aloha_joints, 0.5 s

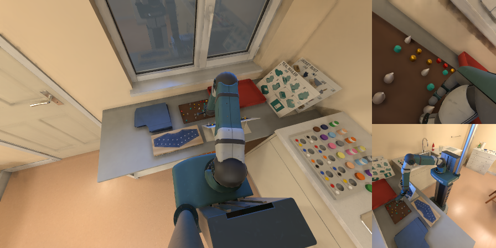R joints 14 69 98 -25 0, 603 -122 19, 0 0 -100, 97 -24 0, 10, tips 15 29 124, 15 64 125, 6 44 74. Torso joints 778. Base. Camera 6 160 934, 50 -9 -86, -19 -98 0
[0.248, 1.213, 1.714, -0.429, -0.002, 0.10, 0.015, 0.029, 0.124, 0.015, 0.064, 0.125, 0.006, 0.044, 0.074, 0.778, 0.000, 0.000, 0.000]

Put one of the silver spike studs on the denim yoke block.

[0.249, 1.214, 1.713, -0.429, -0.002, 0.00, 0.015, 0.038, 0.124, 0.016, 0.058, 0.125, 0.006, 0.044, 0.074, 0.778, 0.000, 0.000, 0.000]
